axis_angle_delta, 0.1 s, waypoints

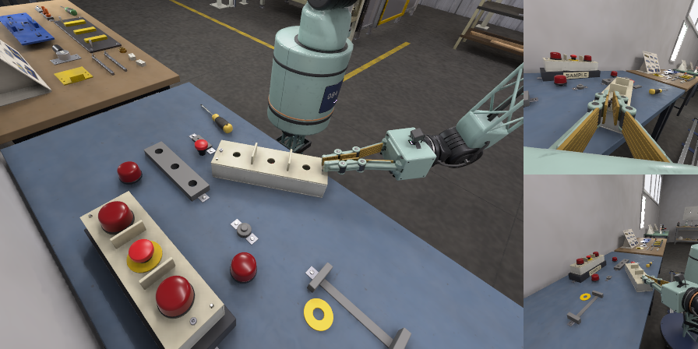R 368 -372 91, -65 -74 -17, -75 66 0, 9. Base. Camera 557 -882 569, -43 52 -74, 71 70 8

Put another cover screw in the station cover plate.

position: 0.0 0.0 -0.8; rotation: 0.59 -0.62 0.51 0.1; gripper: 0.0
base: 0.1 0.0 0.0
